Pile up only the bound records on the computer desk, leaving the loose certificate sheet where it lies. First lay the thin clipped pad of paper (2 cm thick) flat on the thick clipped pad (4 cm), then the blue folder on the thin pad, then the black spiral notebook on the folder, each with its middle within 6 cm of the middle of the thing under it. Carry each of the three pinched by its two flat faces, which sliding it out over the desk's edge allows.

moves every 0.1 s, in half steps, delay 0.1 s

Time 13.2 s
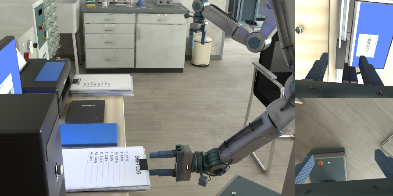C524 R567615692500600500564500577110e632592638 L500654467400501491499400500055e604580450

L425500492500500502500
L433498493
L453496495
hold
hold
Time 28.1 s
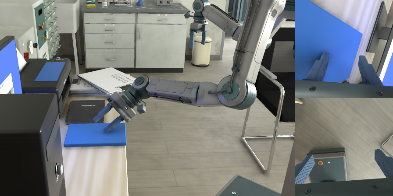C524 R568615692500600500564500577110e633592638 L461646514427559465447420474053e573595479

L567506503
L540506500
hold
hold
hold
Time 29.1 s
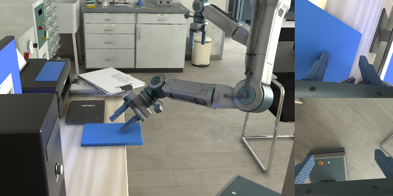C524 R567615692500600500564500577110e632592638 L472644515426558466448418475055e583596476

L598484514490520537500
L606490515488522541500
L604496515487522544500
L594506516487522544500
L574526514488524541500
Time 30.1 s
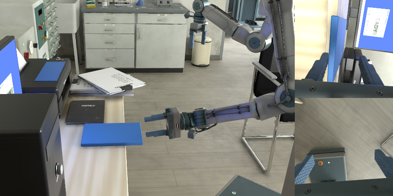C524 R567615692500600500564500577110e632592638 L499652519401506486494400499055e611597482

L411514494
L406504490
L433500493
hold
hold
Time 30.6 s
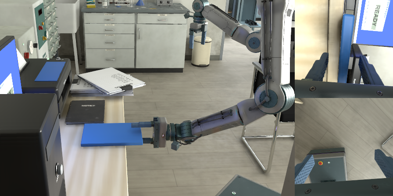C524 R567615692500600500564500577110e632592638 L484655518400500490500400500055e597599484

hold
hold
hold
L500498500500500500460
L500498500500500502460
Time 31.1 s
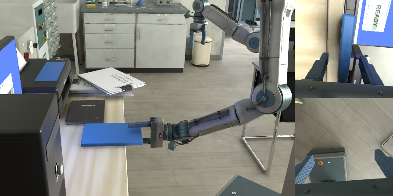C524 R567615692500600500564500577110e632592638 L483655518400500490500400500055e597599484

L502496500500500502460
hold
hold
hold
hold
hold
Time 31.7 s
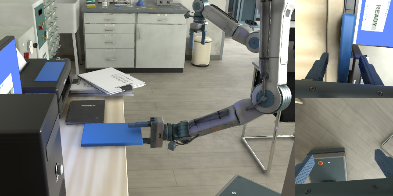C524 R567615692500600500564500577110e632592638 L483655518400500490500400500047e597599484

L502498498500500500460
L502498498500500500474
hold
hold
L500492502
L499470506498502500500
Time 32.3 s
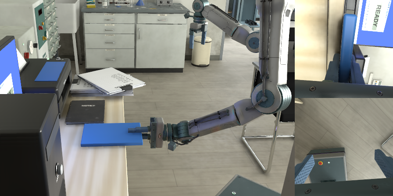C524 R567615692500600500564500577110e632592638 L483655518400500490500400500014e597599484

L492446517498506500500
L477428547500516502500
L458424579500528504500
L443426607500536504500
L435432622498542502500
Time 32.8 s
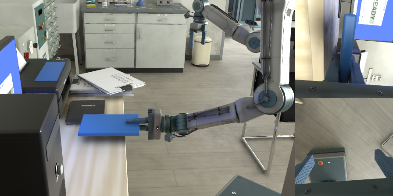C524 R567615692500600500564500577110e632592638 L478645526400500500500400500014e596598481

L438438633500546502500
L449446640500548502500
L468458646500550502500
L486468648500550500500
L504480648500550500500
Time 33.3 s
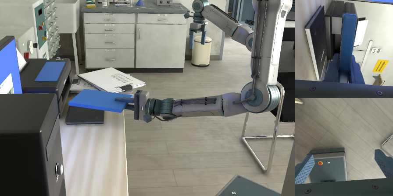C524 R567615692500600500564500577110e632592638 L467635553405500531500400500014e587600488

L516490647500548500500
L528498644498548500500
L535504639498546500500
L543510634500544500500
L548512628500542500500
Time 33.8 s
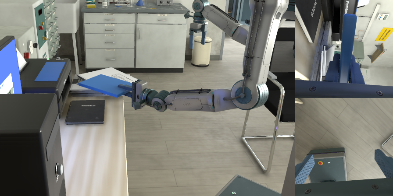C524 R567615692500600500564500577110e633592638 L471634582420500560501400501014e583602500

L549514617500538500500
L545514600500534500500
L534510569500524500500
hold
hold
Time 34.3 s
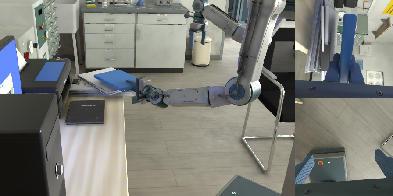C524 R567615692500600500564500577110e633592638 L478636602436500576501400501014e581603509

hold
hold
L502496500502500500500
hold
hold
L502504500
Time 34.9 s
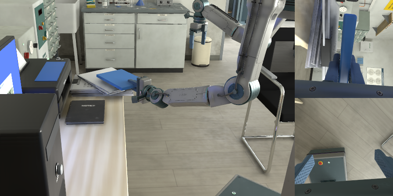C524 R567615692500600500564500577110e633592638 L479637603437500577500400501014e581603510

L502514500
L502522500
L502524500
hold
hold
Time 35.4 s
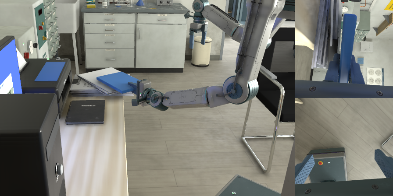C524 R567615692500600500564500577110e633592638 L479641603437500577500400500014e580603511

L502500500
hold
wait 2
L502496498500500500540
L502496498500500500540
L502496498500500502540
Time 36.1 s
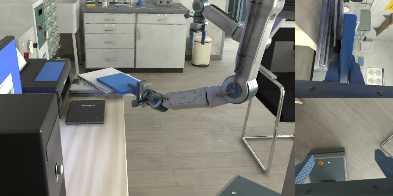C524 R567615692500600500564500577110e633592638 L479642603437501577500400501014e580603511

L502496498500500502540
L502496500502500502540
L502498500500500500520
L502498500
L502498500500500500500
L511498489
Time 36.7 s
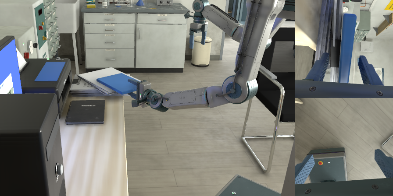C524 R567615692500600500564500577110e633592638 L479642603437500577500400501055e580603512

L527498469
L543498447
L557498429
L553512434
L535538454
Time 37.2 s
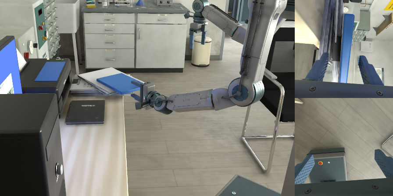C524 R567615692500600500564500577110e633592638 L485642595437500577500400501055e587603502

L507548487
L480540520
L463520544
L454506557
L454500559
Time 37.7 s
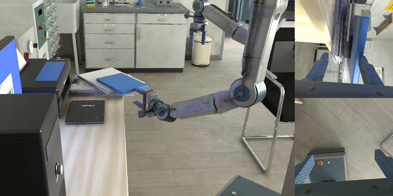C524 R567615692500600500564500577110e632592638 L484649595437500577501400500055e582603508

L456498559
L463496548
hold
hold
hold
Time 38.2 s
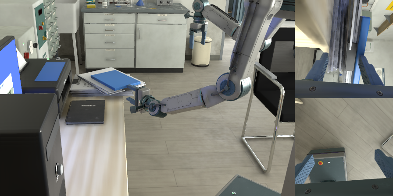C524 R567615692500600500564500577110e633592638 L477649605437500577501400500055e575602517

hold
L512492483500492500500
L521486468500484498500
L524482457500470498500
L519476456500460498500
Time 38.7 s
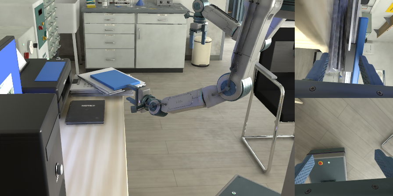C524 R567615692500600500564500577110e633592638 L478648602433501574500400501055e580603514

L518476458500454498500
L514478458498452498500
L507480457497452494500
L495480452497450490500
L480482450496452484500
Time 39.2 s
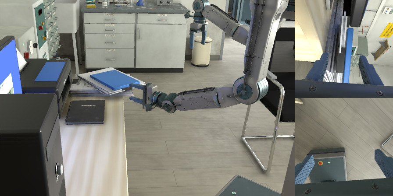C524 R567615692500600500564500577110e633592638 L481644594413502550498400501055e593604515

L466482447496454478500
L454484447495458472500
L446484446497460468500
L438486446496462466500
L432486447496464462500
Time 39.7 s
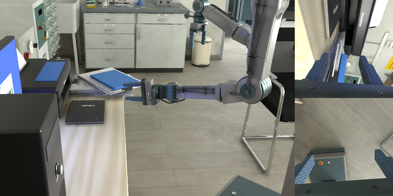C524 R567615692500600500564500577110e633592638 L472640583404518522482402501055e591604516

L428488447496466460500
L424486448498468460500
L422488448497470458500
L420486448499472458500
L418484449499474456500
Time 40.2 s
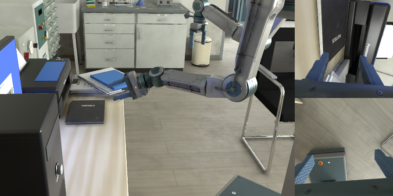C524 R567615692500600500564500577110e633592638 L457638573409543499458410496055e575602517

L418484451499474458500
L427484456500478462500
L442486464499480468500
L463490476500488478500
hold
